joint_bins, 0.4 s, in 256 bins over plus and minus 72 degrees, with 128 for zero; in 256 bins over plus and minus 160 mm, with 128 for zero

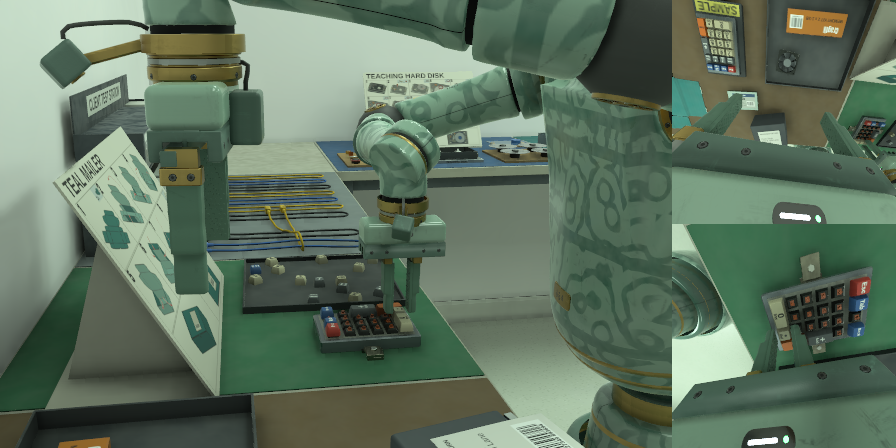R joints 81 18 -88 114 109 -115 37, 377 -20 44, 1 0 -100, 99 10 1, 21. L joints 119 49 -97 71 142 -124 65, 575 385 257, 0 0 -100, 0 -100 0, 110. Torso joints 268. Base. Camera 495 866 408, -3 -96 -27, -100 3 0

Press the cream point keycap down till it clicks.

129 128 128 128 129 128 128 48 128 128 128 128 128 128 128 255 128 128 128 128
